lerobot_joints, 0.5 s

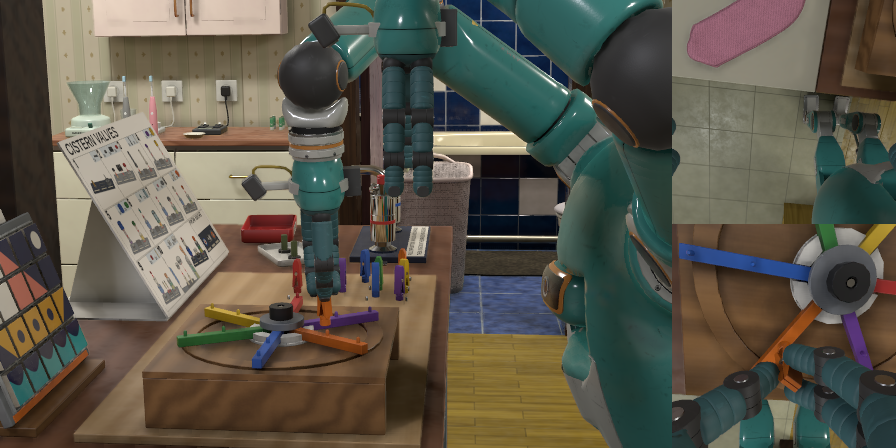R joints 153 31 -104 85 133 -80 157, 436 62 154, -3 -7 -100, 11 -99 7, 1, tips 0 -11 145, 12 8 147, -12 7 146. L joints 169 94 -97 108 -48 116 -35, 345 296 324, 0 0 -100, 0 -100 0, 126, tips 0 75 145, 12 -74 147, -12 -74 147. Torso joints 393. Base. Camera 353 1223 466, 6 -98 -20, -100 -6 -2
{"right_j1.pos": 153.4, "right_j2.pos": 31.1, "right_j3.pos": -104.3, "right_j4.pos": 85.1, "right_j5.pos": 132.6, "right_j6.pos": -80.0, "right_j7.pos": 156.6, "right_grip.pos": 1, "right_thumb_x.pos": 0.0, "right_thumb_y.pos": -10.8, "right_thumb_z.pos": 144.7, "right_index_x.pos": 11.5, "right_index_y.pos": 7.8, "right_index_z.pos": 146.6, "right_middle_x.pos": -11.5, "right_middle_y.pos": 7.3, "right_middle_z.pos": 145.9, "left_j1.pos": 168.6, "left_j2.pos": 94.0, "left_j3.pos": -97.0, "left_j4.pos": 108.1, "left_j5.pos": -48.1, "left_j6.pos": 115.9, "left_j7.pos": -35.2, "left_grip.pos": 100, "left_thumb_x.pos": 0.0, "left_thumb_y.pos": 75.1, "left_thumb_z.pos": 145.4, "left_index_x.pos": 11.5, "left_index_y.pos": -74.1, "left_index_z.pos": 146.5, "left_middle_x.pos": -11.5, "left_middle_y.pos": -74.1, "left_middle_z.pos": 146.5, "t1.pos": 392.9, "forward.pos": 0.0, "left.pos": 0.0, "turn_left.pos": 0.0}

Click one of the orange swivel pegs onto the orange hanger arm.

{"right_j1.pos": 153.3, "right_j2.pos": 31.4, "right_j3.pos": -104.2, "right_j4.pos": 86.7, "right_j5.pos": 131.6, "right_j6.pos": -79.0, "right_j7.pos": 156.3, "right_grip.pos": 0, "right_thumb_x.pos": 0.0, "right_thumb_y.pos": 6.1, "right_thumb_z.pos": 136.7, "right_index_x.pos": 11.5, "right_index_y.pos": -7.2, "right_index_z.pos": 139.6, "right_middle_x.pos": -11.5, "right_middle_y.pos": -5.6, "right_middle_z.pos": 139.9, "left_j1.pos": 168.6, "left_j2.pos": 94.0, "left_j3.pos": -97.0, "left_j4.pos": 108.1, "left_j5.pos": -48.1, "left_j6.pos": 115.9, "left_j7.pos": -35.2, "left_grip.pos": 100, "left_thumb_x.pos": 0.0, "left_thumb_y.pos": 75.1, "left_thumb_z.pos": 145.4, "left_index_x.pos": 11.5, "left_index_y.pos": -74.1, "left_index_z.pos": 146.5, "left_middle_x.pos": -11.5, "left_middle_y.pos": -74.1, "left_middle_z.pos": 146.5, "t1.pos": 392.9, "forward.pos": 0.0, "left.pos": 0.0, "turn_left.pos": 0.0}
